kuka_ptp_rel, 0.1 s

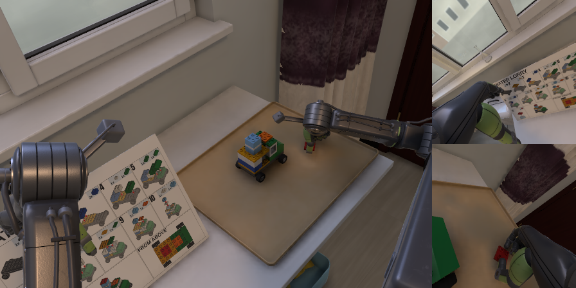R joints 6 48 -9 110 12 -102 86, 401 -457 9, 0 0 -100, 29 -96 0, 12, tips 17 28 106, 18 66 108, 6 44 74, -10 40 66, -21 39 59. L joints 95 48 -59 97 70 -98 42, 533 249 366, 0 0 -100, -100 0 0, 96, tips 15 12 123, 21 -106 124, 4 -106 125, -13 -107 122, -28 -104 102. Torso joints 371. Base. Camera 116 385 835, 45 -59 -67, -84 -53 -9

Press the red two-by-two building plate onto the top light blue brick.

R: PTP_REL {A1 0.00, A2 -0.18, A3 -0.16, A4 -0.34, A5 -0.21, A6 0.16, A7 0.11}
R: GRIP(11.8)
